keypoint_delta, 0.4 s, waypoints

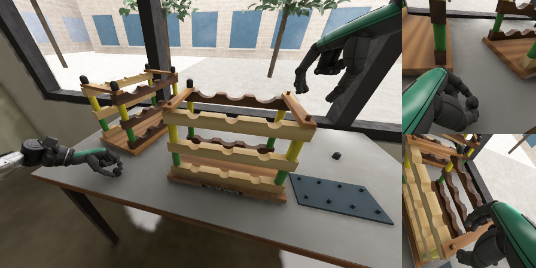R 240 91 293, 1 100 1, -45 0 89, 41, tips 14 19 125, 24 75 125, 6 74 125, -10 40 66, -21 39 60. L -314 410 357, 66 71 -25, -34 -1 -94, 10, tips 15 -30 124, 15 -64 125, 7 -45 62, -10 -43 56, -22 -42 51. Base. Head -1 20. Camera 1203, 0 56 83, 100 0 0

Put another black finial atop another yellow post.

R500500500t500499500m500500500r500500500l501500499 L500514500504499510497499491t501486496i502513496m500501501r500500500l501501501 B500500500
